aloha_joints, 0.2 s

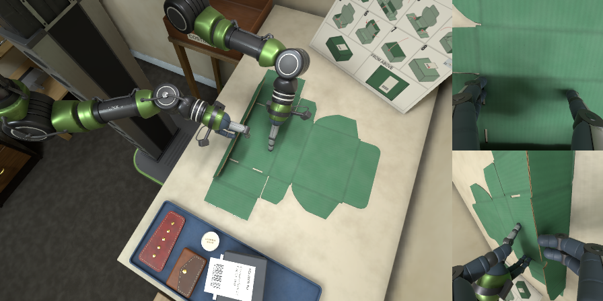R joints -39 -16 106 -69 -33 -95, 481 -5 79, 60 22 -77, -79 6 -60, 41, tips 0 -32 130, 12 22 128, -12 30 131. L joints -7 13 79 39 -81 93, 568 98 17, 12 0 -99, 2 -100 0, 126, tips 0 73 146, 12 -73 147, -12 -75 146. Torso joints 718. Base. Camera 628 -262 706, -25 28 -93, 87 48 -9
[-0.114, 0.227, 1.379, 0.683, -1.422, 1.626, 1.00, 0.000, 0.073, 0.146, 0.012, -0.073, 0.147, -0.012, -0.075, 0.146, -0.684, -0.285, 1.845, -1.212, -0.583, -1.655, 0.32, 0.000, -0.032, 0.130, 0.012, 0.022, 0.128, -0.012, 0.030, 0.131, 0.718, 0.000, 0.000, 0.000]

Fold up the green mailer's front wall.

[-0.112, 0.226, 1.345, 0.691, -1.412, 1.601, 0.91, 0.000, 0.063, 0.149, 0.012, -0.074, 0.147, -0.012, -0.050, 0.153, -0.727, -0.210, 1.735, -1.346, -0.688, -1.621, 0.32, 0.000, -0.031, 0.129, 0.012, 0.022, 0.129, -0.012, 0.030, 0.130, 0.717, 0.000, 0.000, 0.000]
